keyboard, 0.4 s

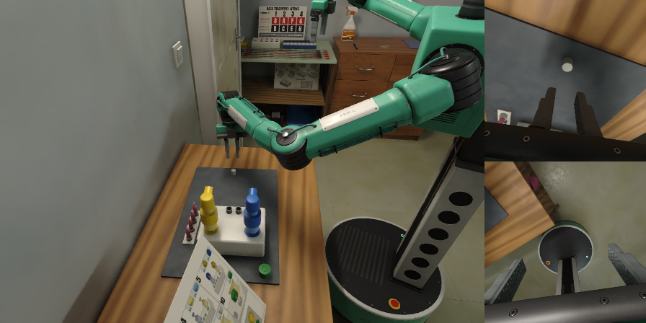R 280 288 1134, 0 100 0, 48 0 88, 110. L -51 660 886, 3 94 -33, 100 0 8, 26. Base. Camera 764, -1 62 79, 100 2 0

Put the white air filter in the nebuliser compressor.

L> a1 f8
